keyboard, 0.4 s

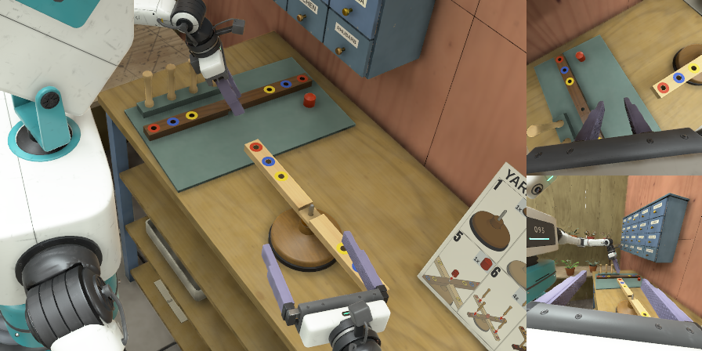R 136 908 702, -30 7 95, 95 7 30, 128. L 13 1080 1244, 41 91 4, 15 -3 -99, 46. Base. Camera 2002, 5 73 68, 100 -7 0

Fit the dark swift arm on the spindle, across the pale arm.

L> a33 f22 w67 i1 q14 j2
